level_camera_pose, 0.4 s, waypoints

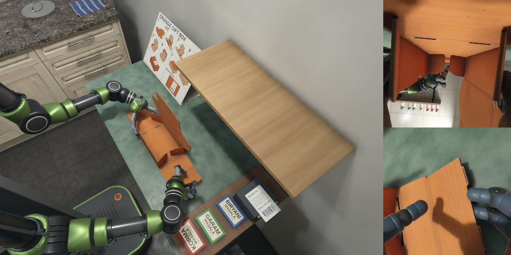R -5 898 302, 36 77 53, 38 40 -83, 46, tips 0 -32 130, 12 31 131, -12 32 131. L -192 880 559, 48 44 -76, 84 0 54, 126, tips 0 80 143, 12 -68 147, -12 -68 145. Base. Camera 925, 1 85 53, 100 -1 0
R499725325536577553538540417046t500500500i500500500m500500500 L452720390548544424584500554126t500500500i500500500m500500500 B500500500

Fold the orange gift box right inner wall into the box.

R497723328523578558547543423043t500500499i500494498m500499500 L452721390549544424584500554116t500486505i500520504m500510502
